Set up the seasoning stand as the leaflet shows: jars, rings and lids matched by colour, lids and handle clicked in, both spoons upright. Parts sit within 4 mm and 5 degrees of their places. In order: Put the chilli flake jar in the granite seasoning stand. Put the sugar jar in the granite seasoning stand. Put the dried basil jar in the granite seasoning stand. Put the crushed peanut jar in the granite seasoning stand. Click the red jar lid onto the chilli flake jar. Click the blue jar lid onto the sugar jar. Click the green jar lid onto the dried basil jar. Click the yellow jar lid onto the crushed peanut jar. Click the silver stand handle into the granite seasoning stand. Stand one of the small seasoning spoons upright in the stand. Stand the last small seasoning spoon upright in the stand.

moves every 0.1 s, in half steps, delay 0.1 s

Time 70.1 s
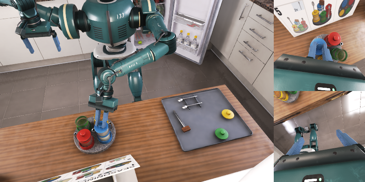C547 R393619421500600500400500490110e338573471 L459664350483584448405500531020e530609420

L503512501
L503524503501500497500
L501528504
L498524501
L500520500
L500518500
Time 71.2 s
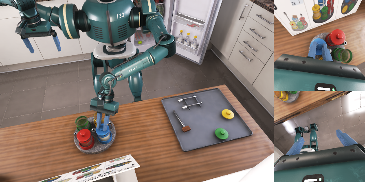C547 R394619422500600500400500490110e338573471 L460670350483583447405501531020e530613420

L500504500e496494499
L500498500e496490499
L501494502e500494500
L500492500
hold
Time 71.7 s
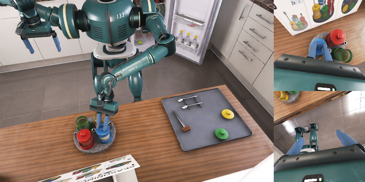C547 R393619421500600500400500490110e338573471 L460670350484584448405501531020e530611420

hold
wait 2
L500502500
L500506500
hold
L500502500500500500518
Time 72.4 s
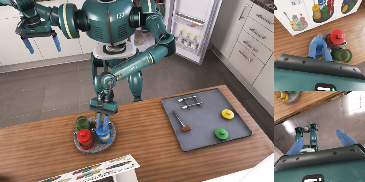C547 R393619421500600500400500490110e338573471 L460670350484584448405501531020e529612420

hold
hold
hold
hold
hold
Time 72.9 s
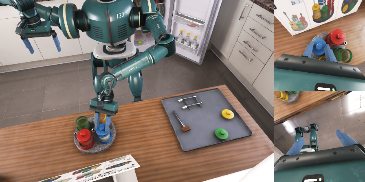C547 R393619421500600500400500490110e338573471 L460671350484584448405501531038e529612420

hold
L501478502
L506456500
L532450500500494500500
L560462503502490499500
L588480504502484499500e564478520
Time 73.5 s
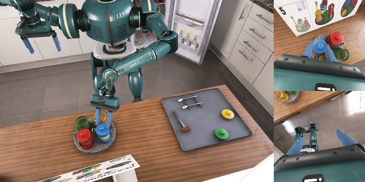C547 R393619421500600500400500490110e338573471 L464663351485584448404501528038e532608421

L605498504502482499500
L611512504503482501500
L613516503503482501500
L611518504502482499500e566504532
L609518505502482499500e560500534
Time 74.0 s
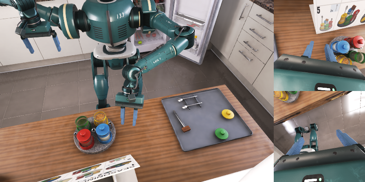C547 R394619421500600500400500490110e338573471 L492663352493585448401500513038e551607427

L611518504502482499500e557502536
L612518506502482499500e552508535
L612516506502482499500e552508539
L612516506502480499500e548506541
L611518504499480498500e543508540
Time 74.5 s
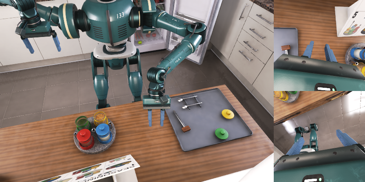C547 R393619421500600500400500490110e338573471 L522668353502586449400500496038e566608437

L611518502499482498500e538508538
L612518506500482500500e536510538
L612516506500482500500e531508534
L609516505499482498500
L609516505497482499500
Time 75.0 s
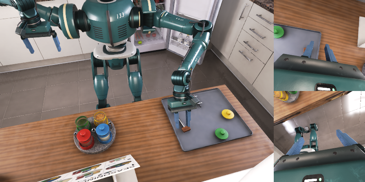C547 R393619421500600500400500490110e338573471 L551672354511586449402500479038e576610447

L611518504497482499500
L612518506498480501500
L609518505498482501500e515508518
L610520507497482499500e510508516
L601520505497482499500e505508509
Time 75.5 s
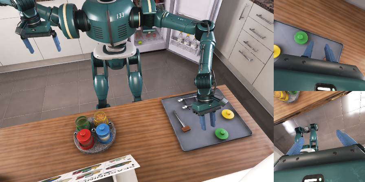C547 R393619421500600500400500490110e338573471 L581677355519585450407500463038e582614454

L589520506497484499500
L566520503499488498500
L545516502499492498500
L522510501
hold
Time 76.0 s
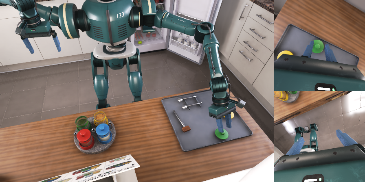C547 R393619421500600500400500490110e338573471 L599682356526584452412500453038e582617455

hold
hold
hold
L498520501
L498538501498500501500
L500544500
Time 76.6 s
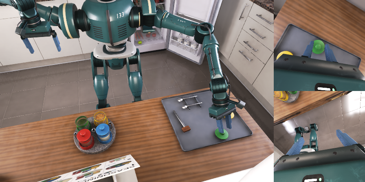C547 R393619421500600500400500490110e338573471 L599685356526584452412500453038e582617454

L500536500
L500522500
hold
hold
L500498500500500500462
hold
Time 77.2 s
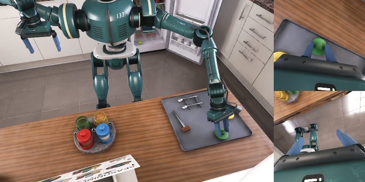C547 R393619421500600500400500490110e338573471 L599691356526583451412499453038e581621453

L500500500
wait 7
L500502500
hold
hold
L500480500
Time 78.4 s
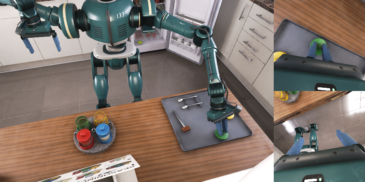C547 R393619421500600500400500490110e338573471 L599691356526583451412499453020e581621453

L494456500
L466442501502506499500e509470508
L433446502503512501500e508464510
L408458502503516501500
L393468503504518501500
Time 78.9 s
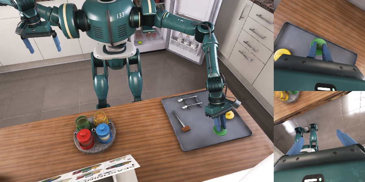C547 R393619421500600500400500490110e338573471 L592681356523584451410500457020e583616455

L387476503504518501500
L384480502503518501500
Re501500502 L384480502503518501500e487486479
L385482503503520501500e483484476
L385482503503520501500e480486473
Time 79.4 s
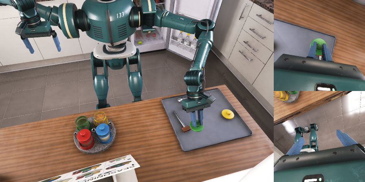C547 R393619421500600500400500490110e338573471 L563674357515585450404501472020e581612453

L385482503503520501500e477492470
L385480503503518501500e471490464
L385482503503518501500e469488464
L383482504501520502500e464488462
L386482505501520502500e459488459
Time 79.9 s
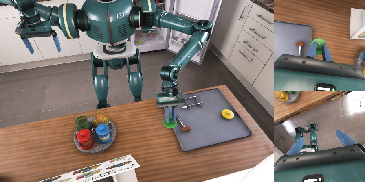C547 R393619421500600500400500490110e338573471 L532669359506586450401500489020e574609444

L386482505501518502500
L385480503501520502500
L385484503500520500500
L385482503498520501500e442486461
L386482505498518501500
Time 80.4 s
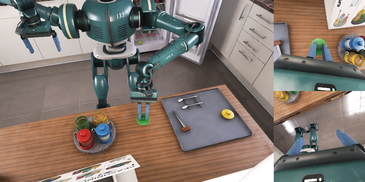C547 R393619421500600500400500490110e338573471 L502665360496587450400500507020e561607434

L387480505499518503500
L386480505499520503500
L385482503498520501500
L385482503498518501500e421488472
L386486505498518501500
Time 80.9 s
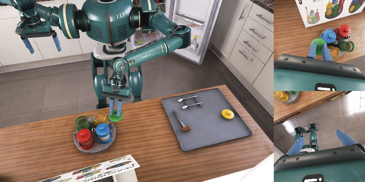C547 R393619421500600500400500490110e338573471 L471660361487586451403499525020e543605424

L386490505496518501500
L387498505496520501500
L396510504496518501500
L411524505496516501500e432518494
L437530502496512501500e453518497
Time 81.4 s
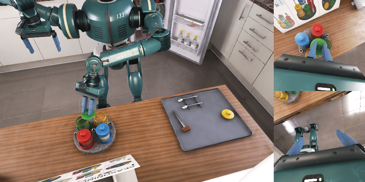C547 R393619421500600500400500490110e338573471 L442659363478585452409500541020e521606420

L466530501498508501500e477516500
L487520500
L498508501498502501500
L500502500
hold
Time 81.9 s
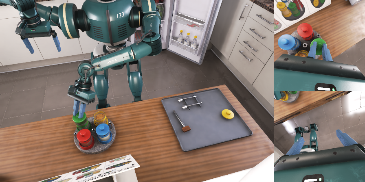C547 R393619421500600500400500490110e338572471 L432664363475584452412500547020e514609419

hold
hold
L502512499
L502524499
L502526499
L500522500
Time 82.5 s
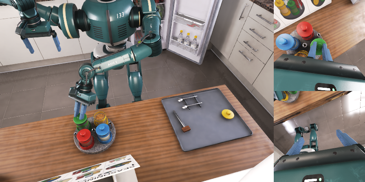C547 R393619421500600500400500490110e338573471 L433668363475584452412500547020e514611419

L500520500
L500518500
L500518500
L500522500
hold
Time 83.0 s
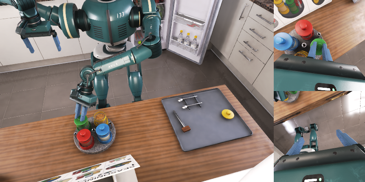C547 R394619422500600500400500490110e338572471 L433671363474583451412500547020e514613419

hold
L500514500
L500504500
L500498500
L500494500
L500494500500500500500
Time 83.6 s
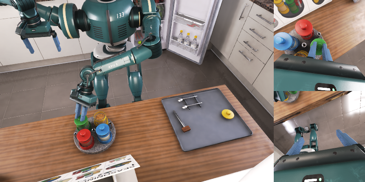C547 R393619421500600500400500490110e338573471 L433671363475584451412500547020e514613419

hold
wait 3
L500498500
hold
L500496500
hold
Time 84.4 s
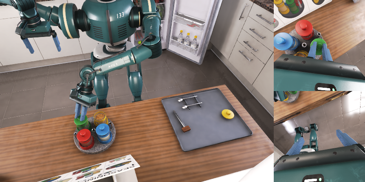C547 R393619421500600500400500490110e338572471 L433670363475584451412500547020e514613419

hold
hold
L500502500
L500506500
hold
L500502500500500500518
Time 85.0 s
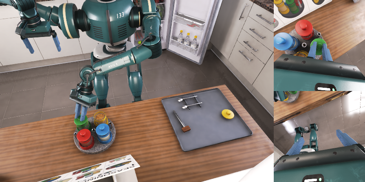C547 R393619421500600500400500490110e338572471 L433670363475584451412500547020e514613419

hold
hold
hold
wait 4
L500502500
hold
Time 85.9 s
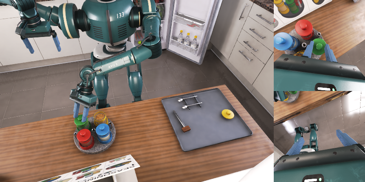C547 R393619421500600500400500490110e338573471 L433670363475584451412500547038e514613419

hold
hold
L500478500e503480501
L506456500500498500500
L535448503502494499500
L566460509504488499500
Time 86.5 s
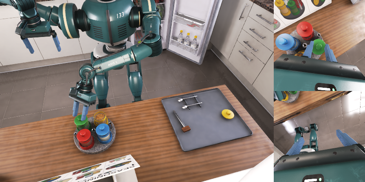C547 R393619421500600500400500490110e338572471 L433666363475583451411500546038e515610419

L597480511504482499500
L610498513504480501500e589484514
L615508514504480501500e591490519
L616512513506480498500e589496525
L616514513506480498500e584500528
